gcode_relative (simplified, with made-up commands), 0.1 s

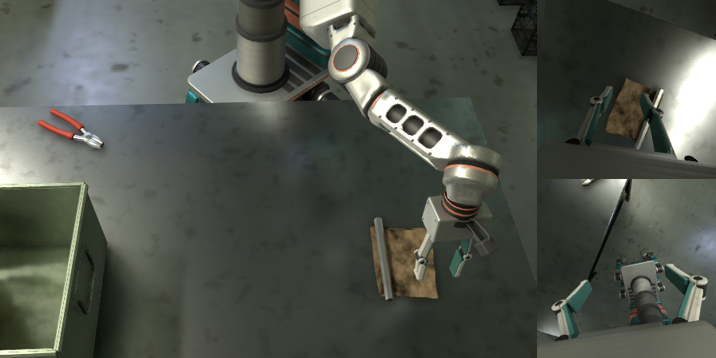R 415 57 278, 0 0 -100, 0 -100 0, 144. L 403 916 74, 10 13 -99, 81 -58 1, 60. Camera 1023 1064 1083, -42 -42 -81, -73 68 2

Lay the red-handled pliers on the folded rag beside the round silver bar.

T2 G91 G1 X-0.1 Y0.0 Z0.3
